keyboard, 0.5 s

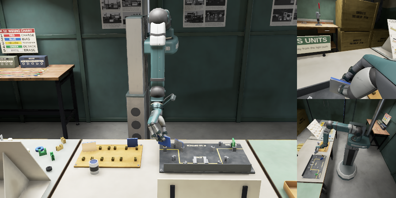R 54 599 1090, 42 80 -42, -69 -1 -72, 2, tips 15 36 124, 21 52 126, 4 53 125. Base. Camera 728, -1 35 94, 100 2 0

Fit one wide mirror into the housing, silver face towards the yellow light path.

> x2 B 115 -6 -6.6
